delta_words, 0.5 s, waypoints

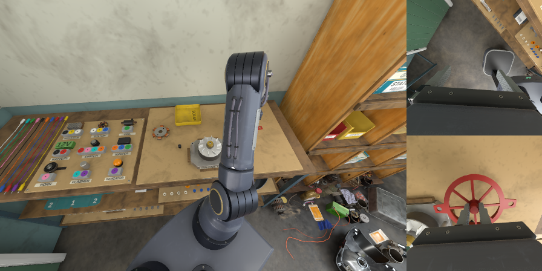R 233 623 543, -1 100 0, 99 1 10, 21. L -564 412 -114, 0 100 0, 73 0 68, 110. Base. Head -43 52. Camera 739, 0 79 61, 100 0 0

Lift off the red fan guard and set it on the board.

R down 66 tipaway 0 close 20 L right 0 B500500500
